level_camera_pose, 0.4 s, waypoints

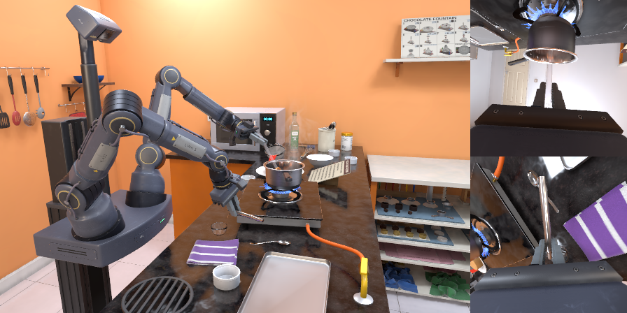R -6 455 1091, 28 91 32, -59 42 -69, 12. L 116 290 1445, 72 38 -58, 63 0 78, 11. Base. Camera 1430, 0 24 97, 100 1 0
R499614523528591532441542431012 L529573611572538442563500578011 B500500500

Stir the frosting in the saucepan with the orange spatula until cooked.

R499614523528591532441542431000 L525581614576522439563499578000
